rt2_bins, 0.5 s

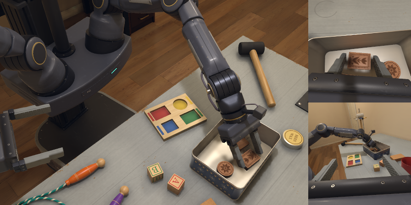R 416 -371 242, 47 87 -14, 87 -49 -8, 110. L 775 -29 28, 62 -19 -76, -29 -96 0, 64. Camera 814 -539 762, -39 53 -76, 81 59 0

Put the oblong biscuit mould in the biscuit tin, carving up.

0 128 128 128 128 128 128 0 125 129 161 128 128 128 107
